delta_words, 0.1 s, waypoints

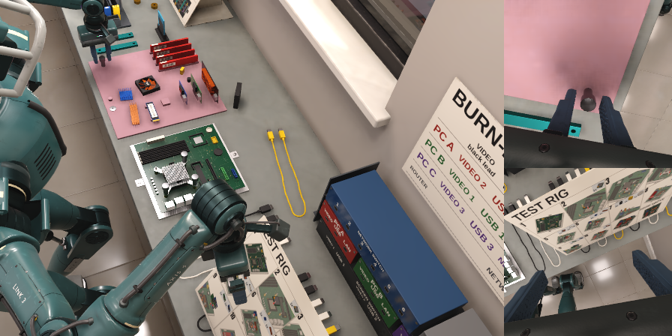R 54 807 382, 17 98 4, 22 0 -98, 110. L -360 1135 1240, 0 100 0, -91 0 -42, 31. Base. Camera 1170, 9 80 59, 99 -11 0

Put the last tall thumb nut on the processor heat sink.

R left 1 tipaway 0 L up 1 tipaway 0 close 31 B500500500
